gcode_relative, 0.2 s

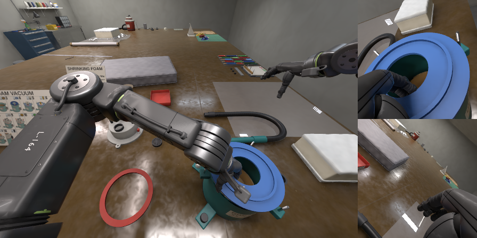R 546 -347 353, 25 6 -97, 94 20 26, 81, tips 13 -10 103, 18 89 104, 3 90 105, -11 90 102, -24 88 86. L 259 -135 197, -26 3 -97, -55 82 17, 47, tips 12 -11 104, 19 -72 105, 5 -68 105, -9 -36 47, -18 -35 42. Base. Head 0 43. Camera 136 -2 567, 73 0 -68, 0 -100 0

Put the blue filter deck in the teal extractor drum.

T2 G91 G1 X-0.2 Y0.6 Z-8.8 A0.2 B0.0 C0.0 S31.8
